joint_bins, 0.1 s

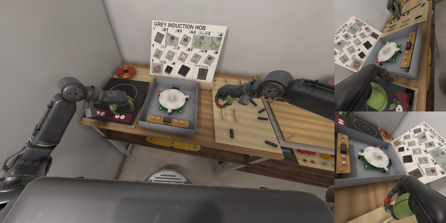R joints 92 71 -99 119 79 -48 14, 447 -236 125, 0 0 -100, 80 61 -1, 3, tips 15 34 124, 16 59 125, 7 44 63, -10 41 56, -22 41 51. L joints 18 47 -8 124 71 -85 -16, 399 223 108, 3 -1 -100, -59 81 -3, 37, tips 15 -21 124, 23 -73 125, 7 -72 125, -10 -40 66, -22 -39 60. Torso joints 443. Base. Head 3 55. Camera 94 3 551, 57 3 -82, 5 -100 0

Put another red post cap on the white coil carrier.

126 113 130 118 125 127 135 1 128 128 128 128 128 128 128 128 128 128 129 127 128 129 128 128 128 128 128 128 128 128 98 128 128 128 128 128 128 128 128 128 128 128 128 128 128 128 128 128 128 128 128 128
